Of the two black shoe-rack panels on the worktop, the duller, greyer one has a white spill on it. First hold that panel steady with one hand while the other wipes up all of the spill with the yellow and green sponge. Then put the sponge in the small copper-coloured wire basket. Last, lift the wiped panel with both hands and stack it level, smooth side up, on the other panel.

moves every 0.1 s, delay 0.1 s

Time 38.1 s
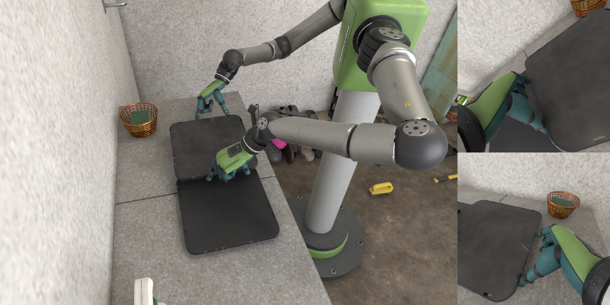C544 R483675472513584447402501478073t513487622i516606624m506544574r490540566l478539559e552655570 L498674404498600506598500521071t515512623i516394624m506456574r491460567l479461560e589598358

R512498444e490495464 L511499459501499500500e537507498
R512498444499500500500t517508502e483483470 L511499460501499500500i504499500e534504500
R512497444i502499500e478475471 L512499459500499500500i503499500e530502501
R512498445499500500500t518508502e479473470 L511499460500499500500t514502499e526500502
R511499447t519509502e483474467 L510500461e522499502
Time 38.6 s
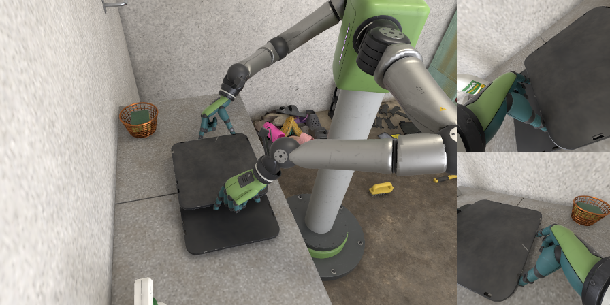C544 R487675449514584447403501476073t513487622i516605624m506544574r490540566l478539559e545649558 L504675381499600506597499523071t515510624i516393623m506456574r491460567l479461560e605600358

R511500450498500500500e487476466 L509501465500499501500i504501501e517499502
R511501455t519510503e490478467 L508502469t513503499i503501501e512498502
R510502462e493480470 L506503476t515503499e507498501
R508503468t519511503i502503499e496484473 L504504482t515503499e503499501
R507502474i501503499e500491477 L502504487t514503499e502500500
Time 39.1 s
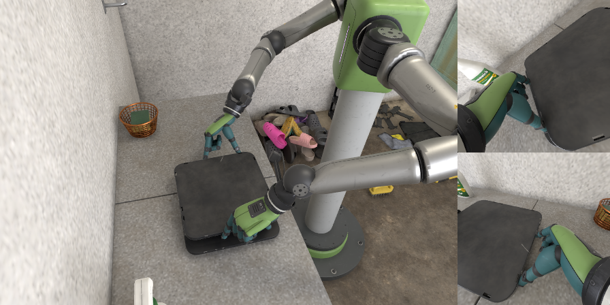C544 R491677428515583447403500474072t514486622i516603625m506544574r490540566l478539559e538634541 L509677360499600506597500524071t516512623i515394624m506456574r491460567l479461560e614599359

R506500482i501504499 L501502495
R504499488t519511503
Ri501503499
R504498492499502500500 L498500506t513503499
L498500506501500500500
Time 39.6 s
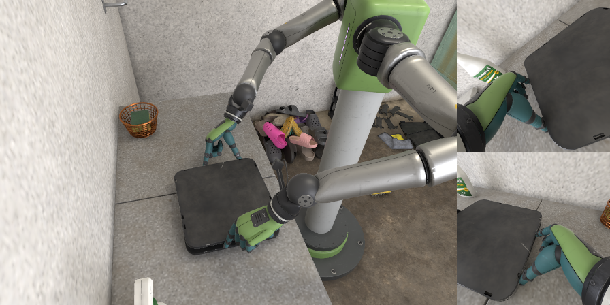C544 R492678425515584447403500474071t514489623i516606624m506544574r490540566l478539559e538633538 L510677357498600506597500524072t516512623i515394624m506456574r491460567l479461560e614599359

Lt512503499i504501501
R503497493t519509502i500501499
hold
R504500493t521509501 L498502506
R504504493499503500500 L497505506500501500500
